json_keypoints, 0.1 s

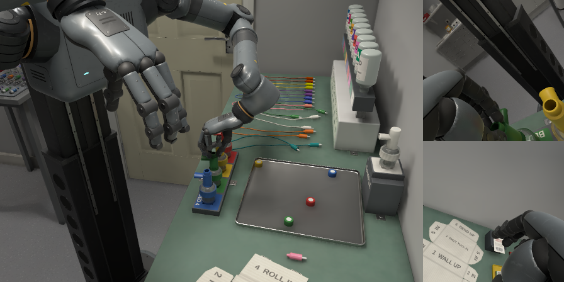R 516 -254 507, 0 0 -100, 100 0 0, 96, tips 17 -13 122, 29 106 123, 6 107 125, -18 107 121. L 302 162 136, -7 -15 -99, 79 60 -15, 9, tips 17 -35 123, 25 -60 124, 6 -60 125, -14 -42 56. Base. Camera 851 -529 729, -53 66 -53, 79 61 -4
{"right": {"points": [515.8, -253.8, 626.7, 457.8, -253.6, 506.7, 573.8, -253.8, 506.6], "thumb": [16.8, -12.7, 121.9], "index": [29.1, 105.9, 123.5], "middle": [5.6, 107.0, 124.6], "ring": [-18.0, 106.8, 121.1]}, "left": {"points": [310.4, 180.4, 253.9, 313.8, 171.0, 133.4, 290.7, 153.7, 137.7], "thumb": [17.4, -34.7, 123.0], "index": [24.7, -60.4, 123.9], "middle": [5.6, -60.4, 125.2], "ring": [-13.5, -42.4, 56.4]}, "base": [0.0, 0.0, 0.000]}

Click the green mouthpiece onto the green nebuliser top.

{"right": {"points": [516.0, -253.4, 626.6, 458.0, -253.3, 506.6, 574.0, -253.4, 506.5]}, "left": {"points": [310.0, 181.3, 250.3, 309.6, 169.1, 130.5, 293.8, 157.2, 133.4], "thumb": [21.3, -62.6, 111.0], "index": [23.7, -45.6, 118.0], "middle": [5.6, -42.0, 114.7], "ring": [-13.3, -42.1, 56.7]}, "base": [0.0, 0.1, 0.000]}
